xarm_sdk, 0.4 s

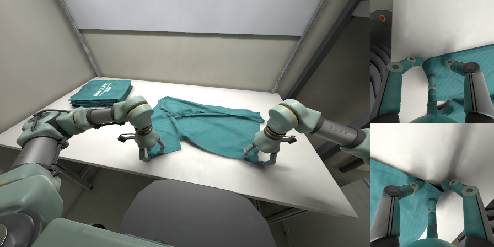R 440 -229 15, 1 0 -100, -95 31 0, 42, tips 0 -29 146, 26 15 146, -24 14 145. L 374 218 15, 0 0 -100, 65 76 0, 41, tips 0 28 146, 26 -15 147, -24 -14 146. Base. Camera 104 15 491, 70 14 -70, 19 -98 0
right.set_servo_cartesian([440.0, -229.2, 14.9, -179.7, 0.4, -108.1])
right.set_gripper_position(251)
right.move_thumb(0.0, -28.8, 145.6)
right.move_index(26.2, 15.0, 146.4)
right.move_middle(-24.2, 13.9, 145.4)
left.set_servo_cartesian([374.4, 217.9, 15.2, 179.7, 0.0, 139.8])
left.set_gripper_position(243)
left.move_thumb(0.0, 27.9, 146.0)
left.move_index(25.6, -14.8, 146.8)
left.move_middle(-23.8, -13.8, 145.7)
base.move(0.0, 0.0, 0.0)

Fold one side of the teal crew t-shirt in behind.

right.set_servo_cartesian([441.0, -229.2, 12.2, -180.1, 0.2, -108.1])
right.set_gripper_position(0)
right.move_thumb(0.0, -8.6, 137.3)
right.move_index(-1.1, -0.6, 131.6)
right.move_middle(1.0, -0.6, 132.1)
left.set_servo_cartesian([374.6, 217.8, 12.6, 179.9, -0.3, 139.8])
left.set_gripper_position(66)
left.move_thumb(0.0, 14.1, 141.4)
left.move_index(6.6, -3.3, 138.5)
left.move_middle(-7.1, -3.6, 139.0)
base.move(0.3, 0.0, 0.0)
